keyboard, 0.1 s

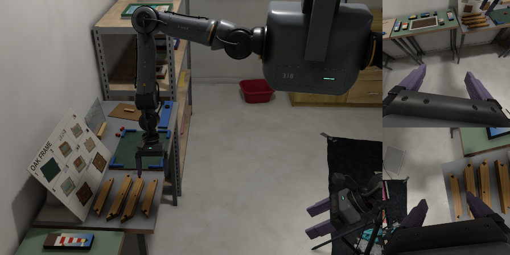R -172 918 1060, 1 94 -35, -100 4 8, 94. L 314 764 666, -74 67 10, 32 22 92, 94. Base. Camera 1061, -1 56 83, 100 2 0

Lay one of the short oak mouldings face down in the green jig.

R> a6 r1 w9
